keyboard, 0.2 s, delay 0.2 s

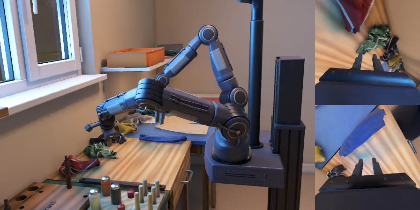R -8 455 1573, -11 99 3, 63 9 -77, 28. L -252 489 1383, -13 82 55, -40 -55 73, 30. Base. Camera 1353, -1 23 97, 100 4 0

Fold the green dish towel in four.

R> a7 f2 s2 q5 L> a9 f12 w10 i3 e4 j3
